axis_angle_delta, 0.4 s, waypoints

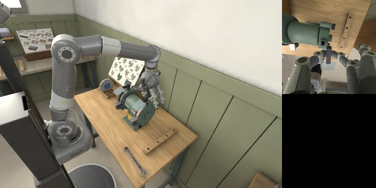R 532 -118 340, 0 -1 -100, 13 -99 1, 10, tips 0 -18 175, 30 98 175, 0 15 177, -30 98 175. Base. Camera 34 -645 882, 52 62 -58, 79 -61 5

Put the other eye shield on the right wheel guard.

position: 0.6 2.6 0.6; rotation: 0.00 0.14 -0.99 6.4; gripper: 0.0; thumb: 0.0 1.7 -0.8; index: 0.0 0.0 0.0; middle: 0.0 -2.7 -1.3; ring: 0.0 0.0 0.0
base: 0.0 0.0 0.0
